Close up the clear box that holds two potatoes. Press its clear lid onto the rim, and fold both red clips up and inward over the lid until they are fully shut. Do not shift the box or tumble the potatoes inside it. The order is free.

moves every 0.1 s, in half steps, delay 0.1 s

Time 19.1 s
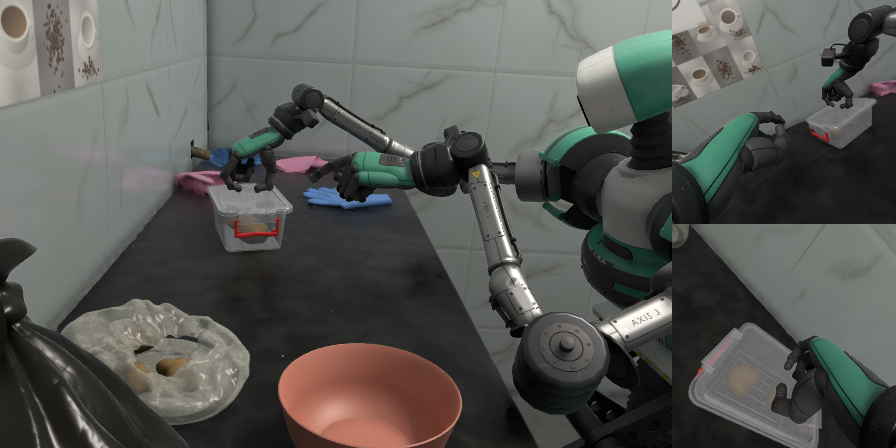C519 R459585543493600498405493469012t517528607i518566608m506544574r490540566l478539560e558574574 L506573494450582526585552500000t532422594i529390621m505459564r490462559l478462554e567590410

R496512500 L497516542462494512500
R498510501 L498516544464492512500
R498508501 L498512544464492512500
R498510501 L497514542468494510500
R496514501 L494520539471496509500
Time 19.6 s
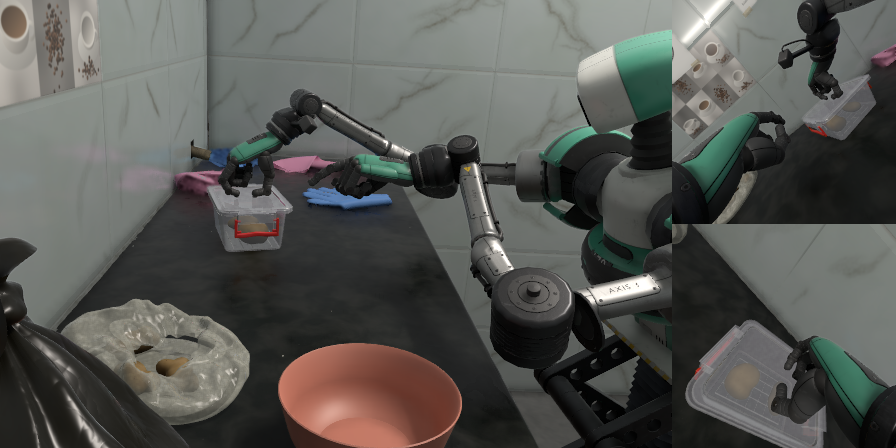C519 R458587543493600498405493469012t517528606i518566608m506544574r490540566l478539560e558575573 L504577504441581497580558488000t532422594i529390621m505459564r490462559l478462554e562582422

R496516501 L488530537479496506500
R496520501 L483540534487496505500e498496535
R496524501 L478550532494498502500e500504528
R494530502t501499502 L477556528498500501500
R494534502 L477556528e501506519
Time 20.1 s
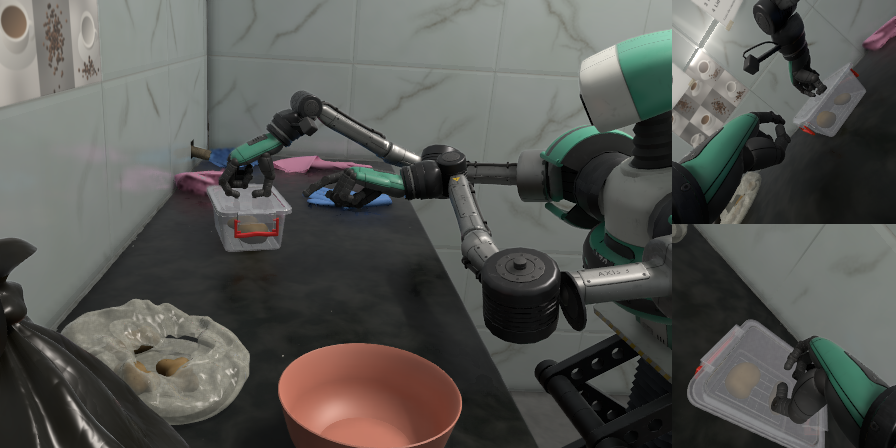C519 R459588543492600498405492469011t517529604i518566608m506544574r490540566l478539560e558575573 L501587512438578487579559483000t532422594i529390621m505459564r490462559l478462554e562582431

R494536502t501498503 L479546523e496488512
R494540502 L481534518e495476508
Rt501497504 L487524509e494480502
R494540500 L489514504e496482501
Rt501497505
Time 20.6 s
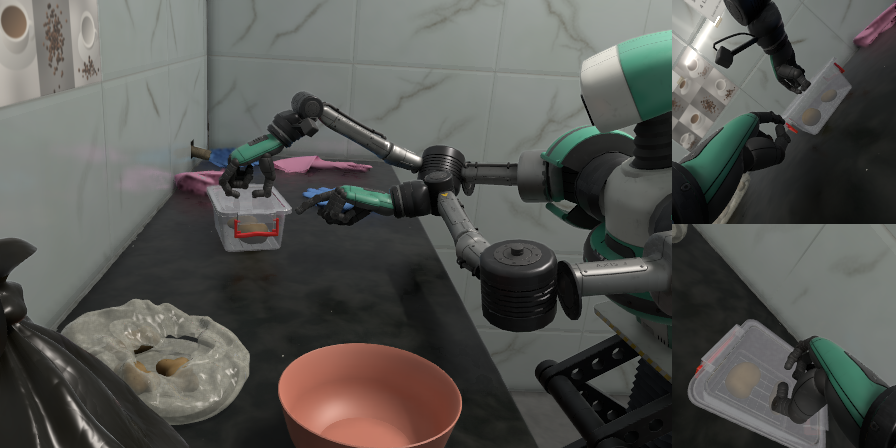C519 R459588543492600498405492469011t517529604i517567607m506544574r490540566l478539560e558576574 L498594515438577487578560483000t532422594i529390621m505459564r490462559l478462554e561579433

hold
Rt502496505
Rt502496506
hold
Rt502495507
hold
L490504502
Rt503494507 L488506502
hold
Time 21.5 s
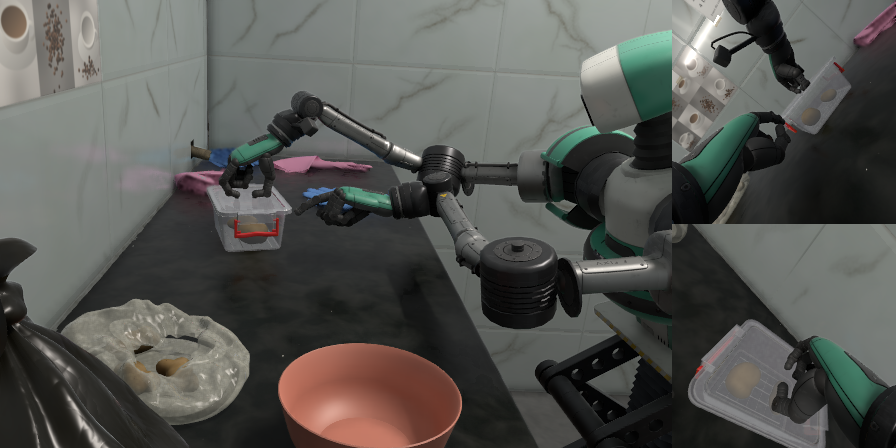C519 R459587543492600498405492469011t517529605i517566608m506544574r490540566l478539560e558575573 L497594515438578487578560483000t532422594i529390621m505459564r490462559l478462554e561578433

Rt503493507
Rt503493508i499499500
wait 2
R492546501499500498500
R492550501t504492507i500501500
Rt504492507
hold
Rt504491508
